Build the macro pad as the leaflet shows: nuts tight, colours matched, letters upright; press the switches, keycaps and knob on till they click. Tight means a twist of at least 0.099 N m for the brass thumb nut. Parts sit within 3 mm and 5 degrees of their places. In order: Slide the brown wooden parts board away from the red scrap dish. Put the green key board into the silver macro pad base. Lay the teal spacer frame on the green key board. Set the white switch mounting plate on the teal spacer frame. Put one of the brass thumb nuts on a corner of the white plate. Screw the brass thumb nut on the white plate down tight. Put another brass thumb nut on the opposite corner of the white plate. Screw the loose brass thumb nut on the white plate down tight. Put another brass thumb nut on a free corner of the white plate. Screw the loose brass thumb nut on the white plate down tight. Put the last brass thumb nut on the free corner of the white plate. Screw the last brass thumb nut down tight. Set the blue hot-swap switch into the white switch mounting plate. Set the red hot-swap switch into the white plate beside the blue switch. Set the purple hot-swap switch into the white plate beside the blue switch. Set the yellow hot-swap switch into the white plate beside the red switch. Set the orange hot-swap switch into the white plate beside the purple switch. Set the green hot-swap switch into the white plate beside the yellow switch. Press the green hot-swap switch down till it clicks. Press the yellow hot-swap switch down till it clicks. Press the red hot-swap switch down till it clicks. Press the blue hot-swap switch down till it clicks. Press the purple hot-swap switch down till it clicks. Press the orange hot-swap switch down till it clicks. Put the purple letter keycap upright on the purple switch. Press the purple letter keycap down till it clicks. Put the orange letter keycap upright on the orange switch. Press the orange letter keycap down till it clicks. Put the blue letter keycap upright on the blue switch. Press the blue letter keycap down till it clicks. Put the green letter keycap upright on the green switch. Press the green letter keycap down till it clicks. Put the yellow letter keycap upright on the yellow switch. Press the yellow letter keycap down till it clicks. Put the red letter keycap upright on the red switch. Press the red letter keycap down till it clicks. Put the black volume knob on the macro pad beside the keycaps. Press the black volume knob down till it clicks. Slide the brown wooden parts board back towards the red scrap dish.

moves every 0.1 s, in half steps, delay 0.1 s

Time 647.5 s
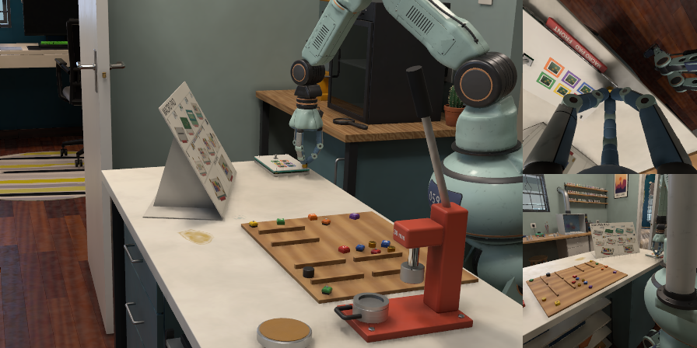C515 R535634795500600500551500414004t500490647i509505647m492505646e575503756

R500512500500594500500
R500512500500618500500
R502512501501620498500m499500501
R502512501501620498500m498500501
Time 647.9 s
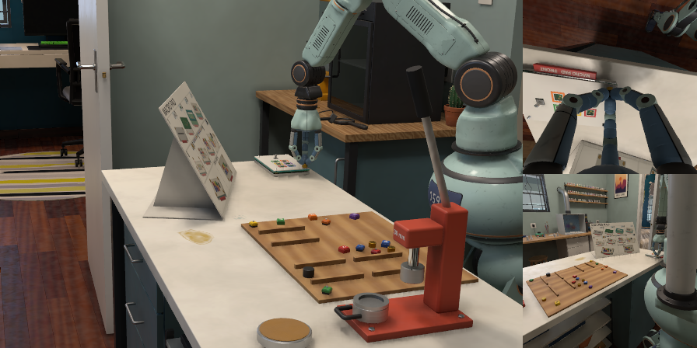C515 R535634795499600500485500401004t500490647i509504646m492505646e575504756

R500512500500622500500
R502512501500622500500
R502510501501622498500m498500501
R500512500499620497500i500501501
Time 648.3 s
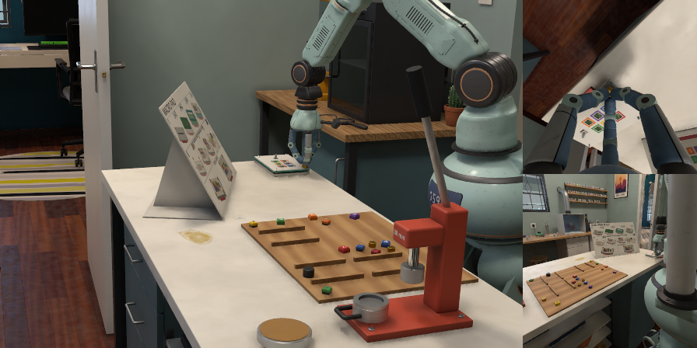C515 R535634795499600500413500450004t500490647i509505646m492505646e575504756

R500512500500622500500
R503510499500622500500i500502501
R503510499500620500500m498500502
R500512500500622500500
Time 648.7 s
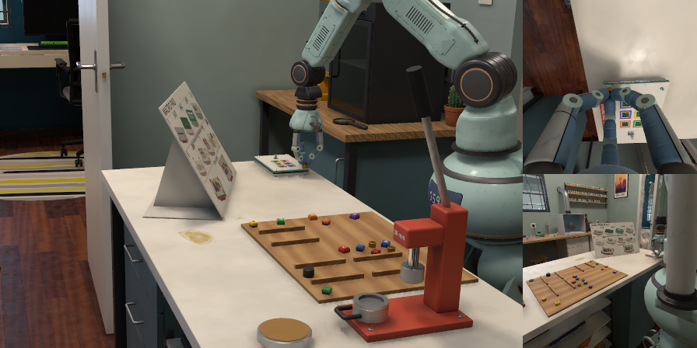C515 R535634795500600500407500537004t500490647i508505646m491505646e575504756

R500512500498622499500
R501512498498624499500i500502502
R501512498500620500500
R501512498501622498500
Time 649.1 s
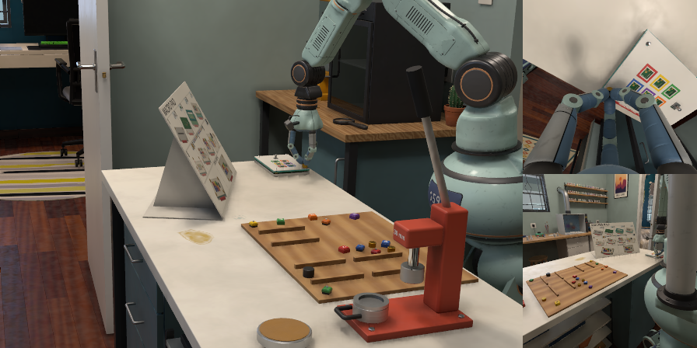C515 R535634795500600500472500596003t500490647i508504646m491505646e575504756

R501512498498620499500t500500499i501502501
R501512498500624500500
R501512498500620500500i502503501
R499512497500622500500
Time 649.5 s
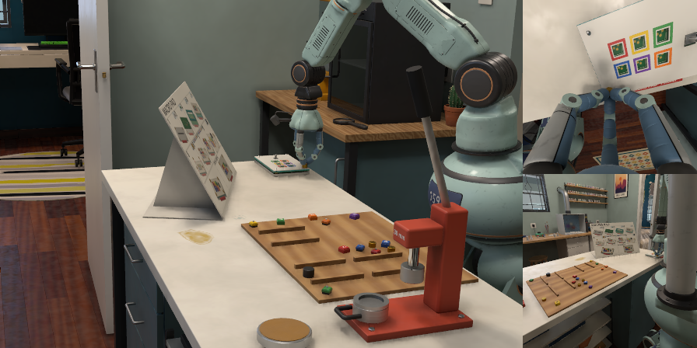C515 R536634795500600500557500582003t500490646i508504647m491505647e575504756

R498512499500622500500t500500501
R498512499500620500500
R500512500500620500500
R500512500500620500500
